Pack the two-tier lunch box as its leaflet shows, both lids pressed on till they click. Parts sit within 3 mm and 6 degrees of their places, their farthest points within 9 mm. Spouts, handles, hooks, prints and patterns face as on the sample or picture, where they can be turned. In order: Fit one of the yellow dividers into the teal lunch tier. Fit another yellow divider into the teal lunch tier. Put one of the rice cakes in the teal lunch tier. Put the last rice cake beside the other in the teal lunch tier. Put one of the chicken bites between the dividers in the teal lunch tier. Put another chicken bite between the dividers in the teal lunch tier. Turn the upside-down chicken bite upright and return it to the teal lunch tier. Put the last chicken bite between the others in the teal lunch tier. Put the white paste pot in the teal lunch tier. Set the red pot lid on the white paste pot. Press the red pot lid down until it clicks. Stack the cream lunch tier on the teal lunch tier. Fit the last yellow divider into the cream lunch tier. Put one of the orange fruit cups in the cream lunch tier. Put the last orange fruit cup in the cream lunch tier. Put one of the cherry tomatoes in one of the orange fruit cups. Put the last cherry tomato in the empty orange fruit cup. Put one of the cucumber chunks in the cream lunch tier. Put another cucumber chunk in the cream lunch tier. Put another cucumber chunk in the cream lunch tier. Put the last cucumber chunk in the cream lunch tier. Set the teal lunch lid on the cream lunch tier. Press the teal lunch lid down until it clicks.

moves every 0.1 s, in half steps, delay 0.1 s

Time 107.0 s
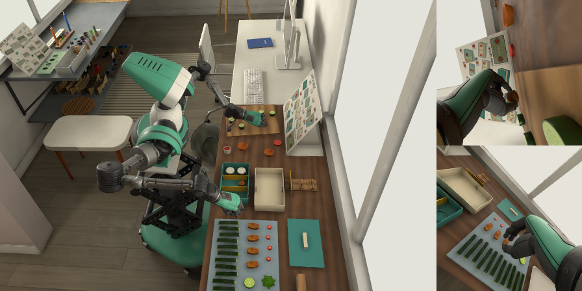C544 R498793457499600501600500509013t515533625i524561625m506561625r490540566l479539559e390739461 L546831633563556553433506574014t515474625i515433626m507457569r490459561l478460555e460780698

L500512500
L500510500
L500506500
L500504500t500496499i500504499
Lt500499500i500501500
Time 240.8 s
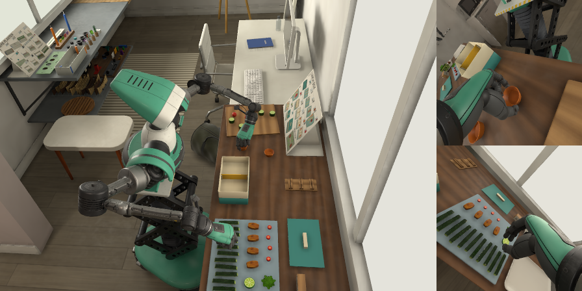C544 R491793423500600502600500509012t515533625i524560625m506560625r490540566l479539560e385732431 L514837596501600499557500582027t515483624i515425626m507457569r490459562l479460555e463777660

L498472499500502500500
L497446493500504500500
L493424477500510500500
L489416458500516500500e528480485
L484426435500526500500
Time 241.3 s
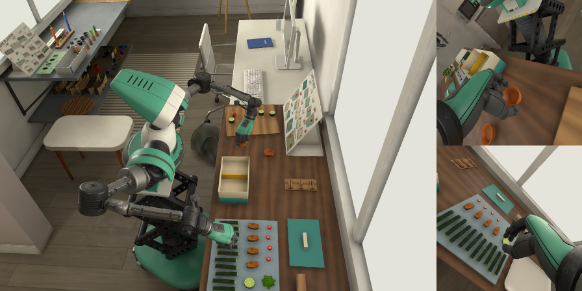C544 R491793423500600502600500509012t515533625i524560625m506560625r490540566l479539560e385732431 L513825593501600499561500579027t515483624i515425626m507457569r490459561l479460555e463775660

L480444419500532500500
L478458411500536500500
L478466408500536500500
L478470408500536500500
L478470408501536498500e563492426
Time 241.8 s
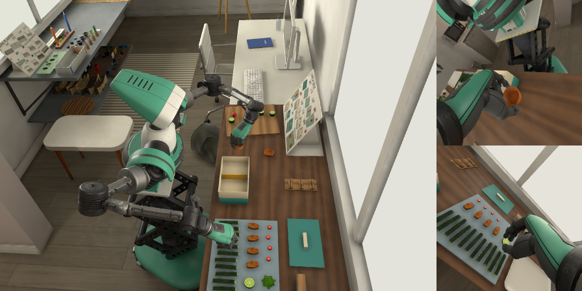C544 R491793423500600501600500509012t515533625i524560625m506560625r490540566l479539560e385732431 L508812571501600499581500558027t515483624i515425626m507457569r490459561l479460555e478774649

L478472408501536498500e560486420
L477480412500534500500e552492417
L485506438500524500500e533504440
L491526466500514500500e516510467
L496526488
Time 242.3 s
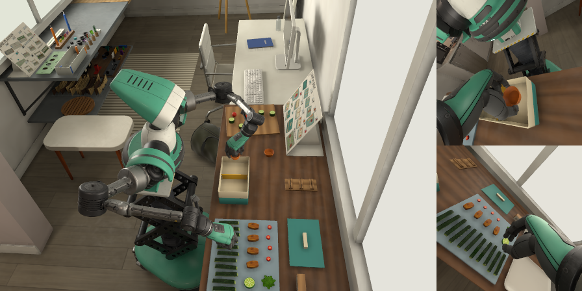C544 R491793423500600502600500509012t515533625i524560625m506560625r490540566l479539560e385731431 L503809550502600499594499534027t515483624i515425626m507457569r490459561l479460555e492772630

hold
hold
hold
L501522498
L502544497
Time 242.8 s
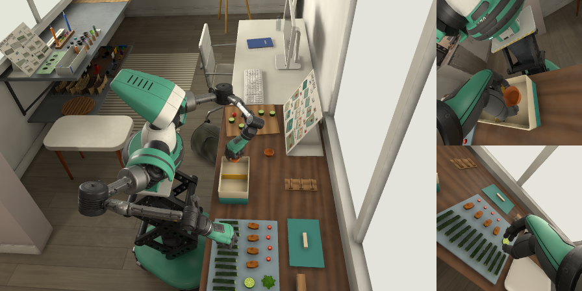C544 R491793423500600502600500509012t515533625i524560625m506560625r490540566l479539560e385732431 L503812549501600499595499533027t515483624i515425626m507457569r490459561l479460555e492774629

L501554498
L502548501
L500530500t501496500i500505499
L500510500
hold
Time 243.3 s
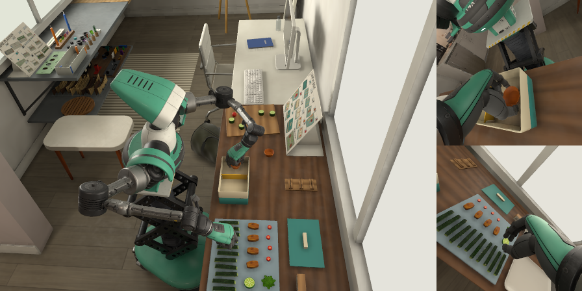C544 R491793423500600502600500509012t515533625i524560625m506560625r490540566l479539560e385732431 L503823549501600499595499533028t515483624i515425626m507457569r490459561l479460555e492779628

L499500502
hold
L500504500
L500506500
L498508499
L500506500
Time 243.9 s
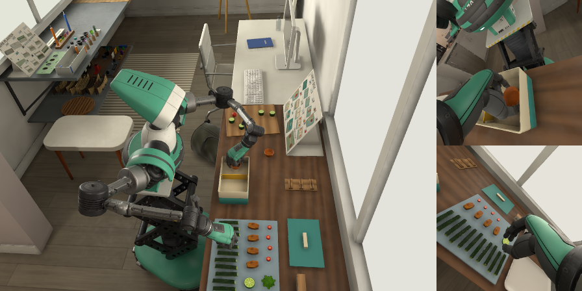C544 R491793423500600502600500509012t515533625i524560625m506560625r490540566l479539560e385732431 L503824549501600499595499533028t515484624i515426625m507457569r490459561l479460555e492779629

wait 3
Lt500497500i500502500
Lt500501500i500501500
Li500499500
Lt500502500i500498500
Lt500502500i500497500
Lt500503500i500497500
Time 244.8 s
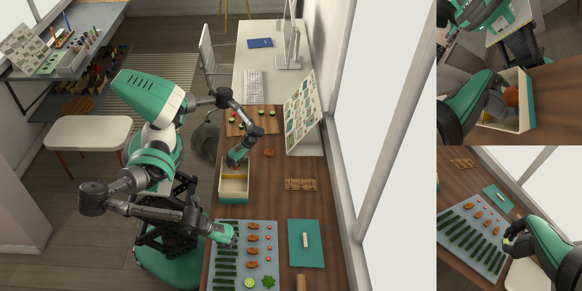C544 R491793423500600502600500509012t515533625i524560625m506560625r490540566l479539560e385732431 L503824549501600499595499533030t515485624i515424626m507457569r490459561l479460555e492779628

Lt500505500i500494500m500500502r500500502l500500502
Lt500503500m500500504l500501502
Lm500500504r500501503l500501503
Lm500500503r500500502
Lr500500502l500500502
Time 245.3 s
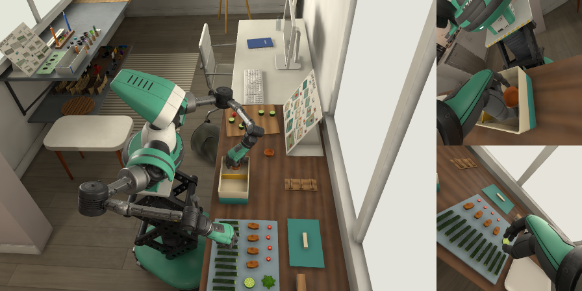C544 R491793423500600502600500509012t515533625i524560625m506560625r490540566l479539560e385732431 L503824549501600499595499533038t515489624i515418626m507457572r490460563l479461557e492779628

hold
Lr500500501
Lm500500501
hold
L499486502
L499460502e503478502
L509434508500496500500e503468507
L528422520500490500500e500466512
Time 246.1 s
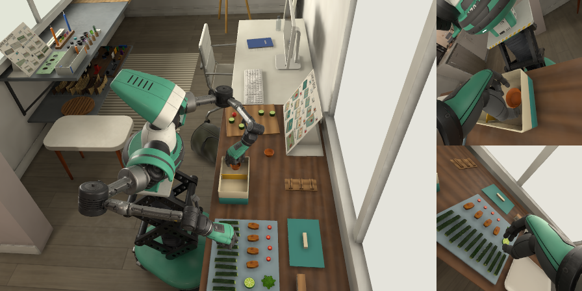C544 R491793423500600502600500509012t515533625i524560625m506560625r490540566l479539560e385732431 L503819549502600499594499533038t515490624i515417626m507457574r490460566l478461559e492778629

L550436534499480502500t500503500i500496500e494472517
L571464549499472502500
L581492558499468502500
L584508562500466500500
L585512561500466500500
